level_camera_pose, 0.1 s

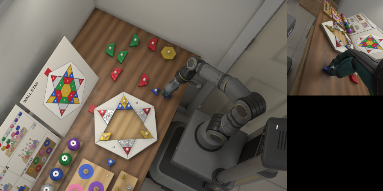R 270 1432 564, -1 100 1, -87 0 -49, 4, tips 13 29 104, 20 45 105, 5 47 105. Base. Camera 1461, 10 93 36, 99 -11 0
R567858391499600501413500451004t500500500i500500500m500500500 B500500500

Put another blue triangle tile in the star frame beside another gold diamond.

R568857391499600501413500451000t501510497i499495498m500494497
